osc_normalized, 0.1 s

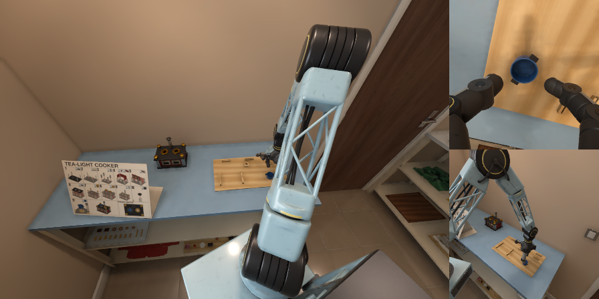R 445 -381 966, -1 0 -100, 99 -12 -1, 53, tips 0 -39 176, 30 124 157, 0 37 178, -30 124 158. Base. Camera 13 165 1759, 63 -33 -70, -46 -89 0

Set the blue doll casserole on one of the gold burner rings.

[-0.005, -0.003, -0.007, 0.000, 0.000, 0.000, 0.31, 0.000, 0.000, 0.000, 0.000, 0.000, 0.000, 0.000, 0.000, 0.000, 0.000, 0.000, 0.000, 0.000, 0.000, 0.000]
